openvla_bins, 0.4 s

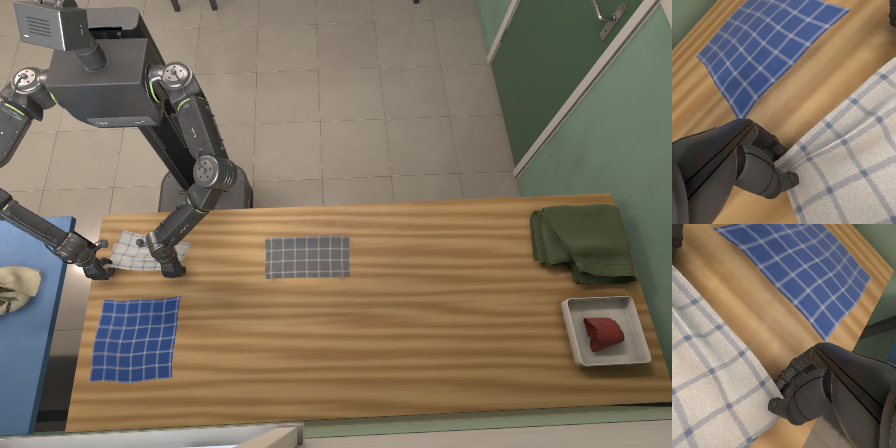R -775 145 1477, -1 -10 100, 12 99 10, 10, tips 13 28 104, 18 51 105, 3 51 105, -11 51 102, -23 52 92. L -554 139 1479, -3 -10 99, 5 -99 -9, 7, tips 13 -30 104, 17 -50 105, 3 -50 105, -11 -50 102, -23 -50 92. Base. Camera 2217, 0 -38 -92

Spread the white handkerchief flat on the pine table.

128 132 126 97 131 129 68 128 125 128 128 131 128 128 132 128 128 131 128 128 131 128 128 132 126 98 128 126 62 128 131 128 128 125 128 128 125 128 128 124 128 128 125 128 128 128 128
